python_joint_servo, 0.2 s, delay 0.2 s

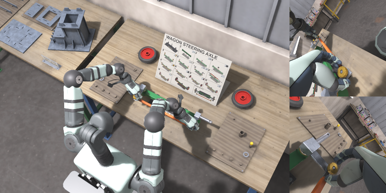R joints 142 -14 22 100 52 -41 81, 485 -183 116, 4 1 -100, 2 -100 -1, 40, tips 12 13 105, 20 65 105, 5 66 105, -8 34 55. L joints 139 24 9 96 -17 -51 -92, 485 178 118, 2 1 -100, 13 99 1, 40, tips 12 -13 104, 20 -66 106, 5 -66 105, -9 -34 56. Torso joints 706. Base. Camera -189 -553 1743, 37 36 -86, 55 -83 -11
right.servo_j([2.474, -0.246, 0.382, 1.749, 0.912, -0.720, 1.406])
right.gripper.move(0.040)
right.move_thumb(0.012, 0.013, 0.105)
right.move_index(0.020, 0.065, 0.105)
right.move_middle(0.005, 0.066, 0.105)
right.move_ring(-0.008, 0.034, 0.055)
left.servo_j([2.430, 0.427, 0.155, 1.675, -0.304, -0.883, -1.614])
left.gripper.move(0.040)
left.move_thumb(0.012, -0.013, 0.104)
left.move_index(0.020, -0.066, 0.106)
left.move_middle(0.005, -0.066, 0.105)
left.move_ring(-0.009, -0.034, 0.056)
torso.move(0.706)
base.move(0.000, 0.000, 0.000)

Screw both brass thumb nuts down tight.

right.servo_j([2.656, -0.128, 0.363, 2.133, 0.630, -0.086, 0.896])
right.move_thumb(0.012, 0.012, 0.105)
right.move_middle(0.005, 0.066, 0.106)
right.move_ring(-0.008, 0.034, 0.054)
left.servo_j([2.615, 0.488, 0.138, 2.008, -0.092, -0.290, -1.119])
left.move_index(0.019, -0.066, 0.105)
left.move_ring(-0.009, -0.033, 0.055)
